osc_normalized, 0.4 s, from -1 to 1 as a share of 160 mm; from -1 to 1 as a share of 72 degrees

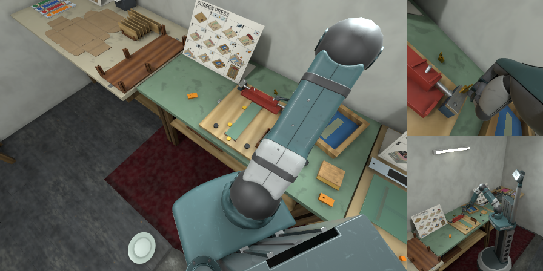R 400 -462 48, 10 -14 -99, 56 -81 17, 0, tips 21 44 80, 17 48 125, 6 44 74. Base. Camera 3 149 766, 47 -18 -87, -35 -94 0

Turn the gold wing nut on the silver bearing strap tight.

[0.001, 0.059, 0.001, 0.001, -0.001, 0.008, 1.00, 0.000, 0.000, 0.000, 0.000, 0.000, 0.000, 0.000, 0.000, 0.000, 0.001, 0.000, 0.001]
